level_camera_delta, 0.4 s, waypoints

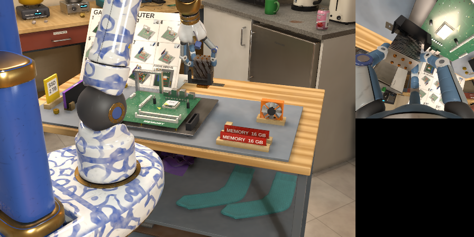R 49 453 1401, 11 95 30, -94 0 35, 44, tips 0 -61 147, 13 7 146, -12 7 146. Base. Camera 638, -1 43 90, 100 2 0

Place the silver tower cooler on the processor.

R400504492499500500485t500517500i495489495m505490495 B500500500
